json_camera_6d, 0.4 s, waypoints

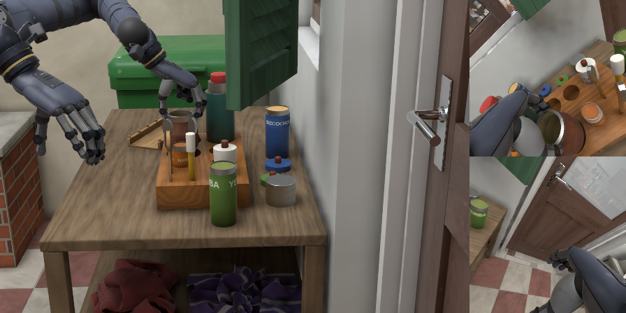R -263 -9 1037, 2 94 35, 96 8 -27, 87, tips 16 -4 125, 21 97 125, 4 98 125, -12 98 121, -28 98 106. L -123 -94 1527, 1 94 35, -100 2 -2, 50, tips 15 -10 125, 24 -74 125, 6 -75 125, -10 -42 56, -22 -41 51. Base. Camera 1321, -1 -94 -35
{"right": {"position": [-0.263, -0.009, 1.037], "rotation": [0.281, -0.342, 0.897, 0.960, 0.085, -0.268], "gripper": 0.087, "thumb": [0.016, -0.004, 0.125], "index": [0.021, 0.097, 0.125], "middle": [0.004, 0.098, 0.125], "ring": [-0.012, 0.098, 0.121], "little": [-0.028, 0.098, 0.106]}, "left": {"position": [-0.123, -0.094, 1.527], "rotation": [0.025, 0.347, -0.937, -1.000, 0.021, -0.019], "gripper": 0.050, "thumb": [0.015, -0.010, 0.125], "index": [0.024, -0.074, 0.125], "middle": [0.006, -0.075, 0.125], "ring": [-0.010, -0.042, 0.056], "little": [-0.022, -0.041, 0.051]}, "base": [0.000, 0.000, 0.000]}

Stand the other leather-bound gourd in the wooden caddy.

{"right": {"position": [-0.263, -0.009, 1.036], "rotation": [0.278, -0.344, 0.897, 0.960, 0.083, -0.266], "gripper": 0.087, "thumb": [0.015, -0.005, 0.125], "index": [0.021, 0.097, 0.125], "middle": [0.004, 0.099, 0.125], "ring": [-0.012, 0.098, 0.121], "little": [-0.028, 0.098, 0.105]}, "left": {"position": [-0.120, -0.094, 1.528], "rotation": [0.025, 0.347, -0.937, -1.000, 0.021, -0.019], "gripper": 0.035, "thumb": [0.017, -0.033, 0.122], "index": [0.023, -0.062, 0.123], "middle": [0.006, -0.065, 0.123], "ring": [-0.010, -0.042, 0.057], "little": [-0.021, -0.041, 0.052]}, "base": [0.000, 0.000, 0.000]}
